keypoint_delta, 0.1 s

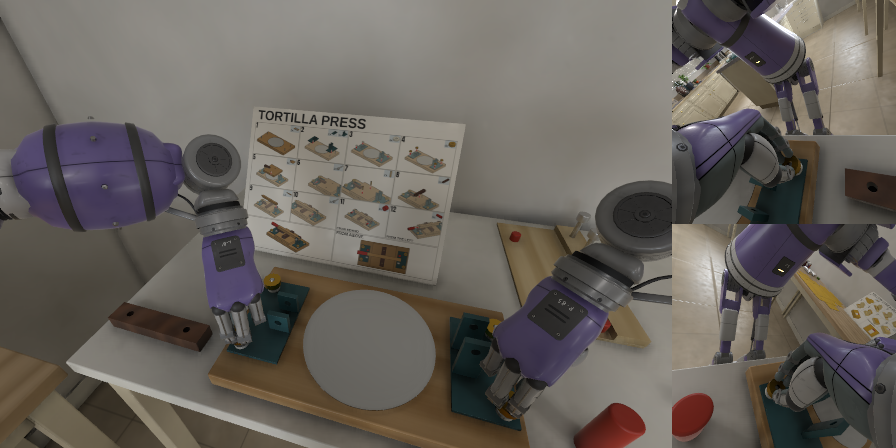R 210 367 168, 0 100 0, -86 0 -50, 13, tips 15 34 124, 24 62 127, 7 61 126, -10 40 66. L -140 370 262, 0 100 0, -38 0 93, 11, tips 14 -34 124, 23 -61 126, 7 -59 125, -10 -40 66. Base. Camera 444, 0 59 81, 100 0 0

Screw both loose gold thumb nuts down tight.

R499499499488500507512500495t500500500i500499499m499499500r500500500 L500496499484500495514500505t500500500i500501499m500496501r500500500 B500500500
